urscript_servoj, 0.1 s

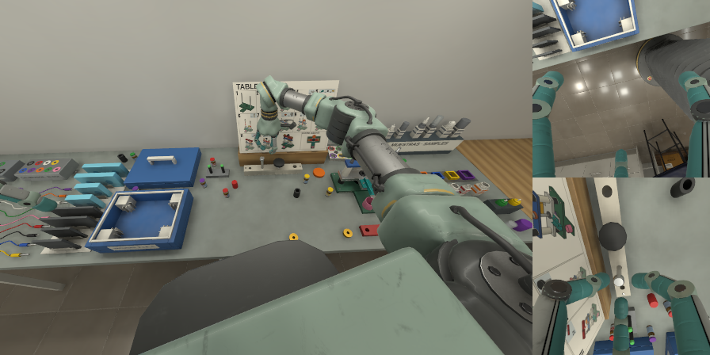R joints 81 23 -84 55 -131 106 51, 640 -213 170, -1 0 -100, -60 80 0, 31, tips 0 -24 146, 20 11 145, -20 11 145. L joints 132 67 -96 122 -111 138 -83, 329 331 450, 0 0 -100, 0 -100 0, 142, tips 0 82 147, 71 -41 147, -71 -41 147. Torso joints 472. Base. Camera 99 -22 681, 59 -20 -78, -31 -95 0
servoj([1.4166, 0.4073, -1.4688, 0.9611, -2.2940, 1.8452, 0.8959]) # right
rq_move(200) # right
set_thumb([0.000, -0.024, 0.146]) # right
set_index([0.020, 0.011, 0.145]) # right
set_middle([-0.020, 0.011, 0.145]) # right
servoj([2.2984, 1.1664, -1.6766, 2.1357, -1.9309, 2.4077, -1.4416]) # left
rq_move(0) # left
set_thumb([0.000, 0.082, 0.147]) # left
set_index([0.071, -0.041, 0.147]) # left
set_middle([-0.071, -0.041, 0.147]) # left
set_torso([0.472])
set_base([0.000, 0.000, 0.0000])

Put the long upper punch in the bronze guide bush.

servoj([1.3963, 0.3104, -1.4639, 0.8222, -2.2952, 1.8086, 0.8987]) # right
rq_move(190) # right
set_thumb([0.000, -0.026, 0.147]) # right
set_index([0.022, 0.013, 0.146]) # right
set_middle([-0.023, 0.013, 0.146]) # right
servoj([2.2984, 1.1660, -1.6751, 2.1369, -1.9293, 2.4074, -1.4393]) # left
set_base([0.000, 0.000, -0.0001])
